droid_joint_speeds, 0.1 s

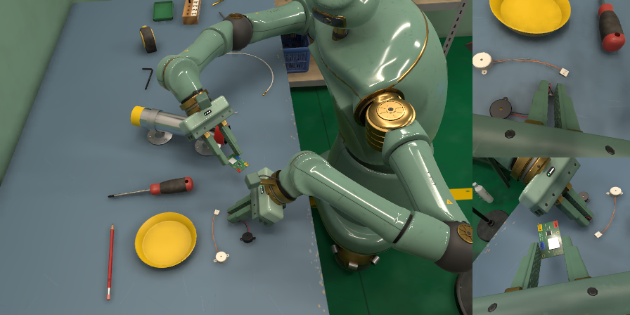R joints 130 -17 -77 40 -78 96 -89, 562 236 97, -39 64 -67, 86 51 -1, 29. L joints 108 91 -67 137 -131 71 22, 579 340 17, 73 -13 -67, -18 -98 -1, 10. Torso joints 32. Camera 635 823 809, -9 -63 -77, -98 20 -5

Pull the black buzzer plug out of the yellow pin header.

[0.00, 0.00, 0.00, 0.00, 0.00, 0.00, 0.00, 1.00, -0.01, 0.05, -0.01, -0.06, 0.07, -0.07, -0.07, 1.00, 0.000]
